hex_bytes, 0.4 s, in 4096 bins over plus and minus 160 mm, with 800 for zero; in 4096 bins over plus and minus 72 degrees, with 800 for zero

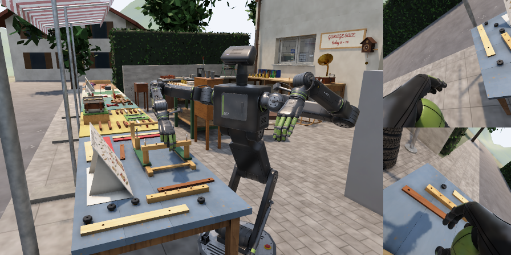R -112 435 1276, -1 100 -1, 38 -1 -92, 41, tips 15 19 124, 23 75 125, 7 75 126, -10 40 66, -21 39 60. L 352 282 970, 0 100 0, 69 0 72, 96, tips 15 12 123, 21 -106 124, 4 -106 125, -13 -107 122, -28 -104 102. Base. Camera 592, 0 25 97, 100 0 0

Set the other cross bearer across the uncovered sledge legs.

753C8F8047FE80A80B92C8008008008008008008008008008008008008008008007F9801800800800800000800800800800800800800800800800800800800800800800800800
